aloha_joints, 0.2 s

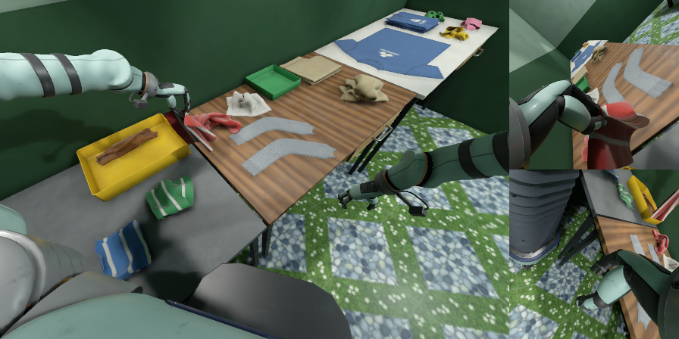R joints 111 52 -144 105 -23 19 88, 422 -209 853, 0 -24 -97, 2 97 -24, 53, tips 13 7 104, 18 72 106, 3 72 105. L joints 96 89 -106 93 148 -33 -33, 544 356 1015, 10 -14 -99, -81 57 -16, 0, tips 14 -22 104, 17 -34 102, 4 -33 103. Torso joints 265. Base. Head 14 49. Camera 121 20 1382, 56 16 -81, 25 -97 -3
[1.671, 1.562, -1.849, 1.630, 2.584, -0.568, -0.577, 0.00, 0.014, -0.022, 0.104, 0.017, -0.034, 0.102, 0.004, -0.033, 0.103, 1.944, 0.907, -2.513, 1.838, -0.404, 0.339, 1.537, 0.66, 0.013, 0.007, 0.104, 0.018, 0.072, 0.106, 0.003, 0.072, 0.105, 0.265, 0.000, 0.000, 0.000, 0.250, 0.848]

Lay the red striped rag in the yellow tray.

[1.586, 1.534, -1.740, 1.523, 2.579, -0.634, -0.590, 0.00, 0.016, -0.051, 0.091, 0.014, -0.017, 0.091, 0.005, -0.027, 0.099, 1.945, 0.907, -2.513, 1.838, -0.404, 0.339, 1.537, 0.66, 0.013, 0.006, 0.104, 0.018, 0.072, 0.105, 0.003, 0.072, 0.105, 0.265, 0.000, 0.000, 0.000, 0.248, 0.848]
